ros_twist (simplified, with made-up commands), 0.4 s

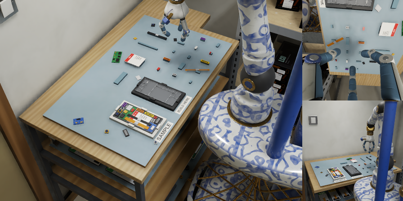R 413 -176 177, -1 0 -100, 83 -55 -1, 55, tips 0 -42 146, 28 16 145, -28 16 145. Base. Camera -15 966 1120, 29 -61 -74, -91 -40 -3

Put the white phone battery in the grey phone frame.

twist: {linear: {x: 0.150, y: 0.056, z: -0.134}, angular: {x: -0.01, y: 0.00, z: -1.68}}
gripper: {position: 0.066}
thumb: {thumb_x: 0.000, thumb_y: -0.004, thumb_z: 0.002}
index: {index_x: 0.021, index_y: 0.013, index_z: 0.006}
middle: {middle_x: -0.021, middle_y: 0.013, middle_z: 0.006}
cmd_vel: {linear: {x: 0.000, y: 0.000}, angular: {z: 0.000}}
